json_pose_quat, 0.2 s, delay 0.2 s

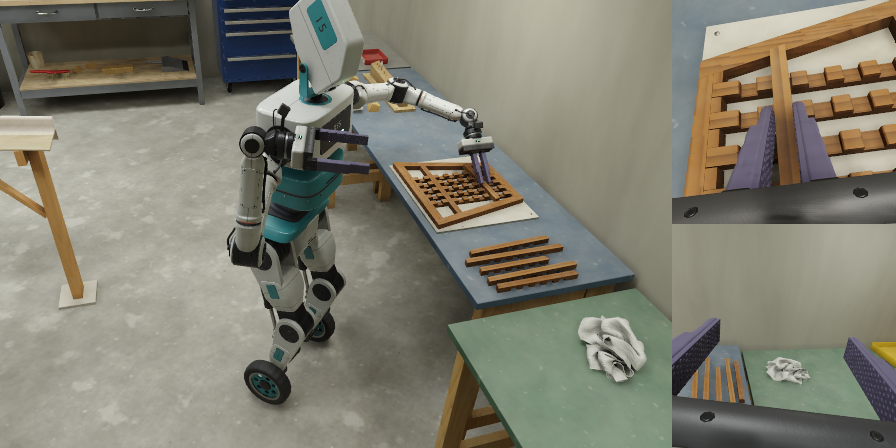R 392 -354 492, 90 43 -7, 43 -90 -1, 128. L 554 457 41, 52 -55 -66, -73 -68 0, 19. Base. Camera 845 -1442 1130, -35 73 -58, 89 45 4
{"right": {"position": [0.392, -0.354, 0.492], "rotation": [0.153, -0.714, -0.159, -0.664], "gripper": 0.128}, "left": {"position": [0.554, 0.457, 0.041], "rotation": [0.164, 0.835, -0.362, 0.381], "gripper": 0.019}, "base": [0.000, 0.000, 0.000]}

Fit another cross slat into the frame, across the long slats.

{"left": {"position": [0.554, 0.456, 0.031], "rotation": [0.163, 0.836, -0.359, 0.381], "gripper": 0.000}}
